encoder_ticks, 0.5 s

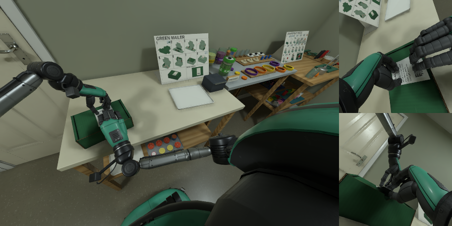R joints 32 26 -75 108 104 70 -84, 491 21 102, 92 8 -37, 37 3 93, 24, tips 15 26 125, 21 64 125, 4 65 126, -12 65 122, -28 66 110. L joints 75 24 -65 76 78 -74 -26, 569 30 90, -5 15 -99, -33 93 16, 23, tips 15 -27 125, 21 -65 125, 4 -65 125, -12 -67 122, -28 -69 109. Torso joints 236. Base. Head -30 42. Camera 130 -42 485, 55 -37 -75, -50 -87 7
2413,2342,1196,3278,3229,2847,1097,24,15,26,125,21,64,125,4,65,126,-12,65,122,-28,66,110,2904,2321,1311,2911,2932,1206,1757,23,15,-27,125,21,-65,125,4,-65,125,-12,-67,122,-28,-69,109,236,0,0,2048,1707,2527

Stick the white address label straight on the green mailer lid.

2363,2411,1184,3381,3201,2875,1077,21,15,28,125,21,64,125,4,65,126,-12,64,121,-27,66,110,2901,2321,1307,2910,2926,1210,1756,28,15,-28,124,22,-72,127,4,-68,127,-12,-67,122,-28,-70,109,236,0,0,2048,1707,2527
